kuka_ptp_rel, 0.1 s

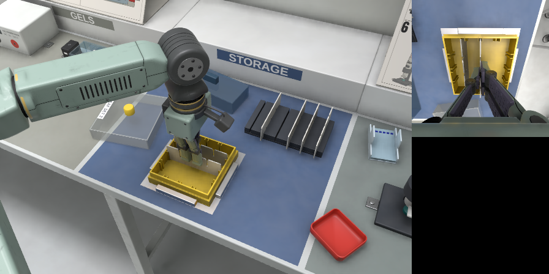R joints -52 104 87 109 76 88 48, 692 -27 50, 0 0 -100, -96 26 0, 1. Torso joints 593. Base. Camera 204 -180 676, 64 16 -75, 20 -98 -4

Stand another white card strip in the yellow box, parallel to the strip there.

PTP_REL {A1 0.05, A2 -0.07, A3 0.11, A4 -0.05, A5 0.08, A6 -0.06, A7 0.02}
GRIP(0.0)
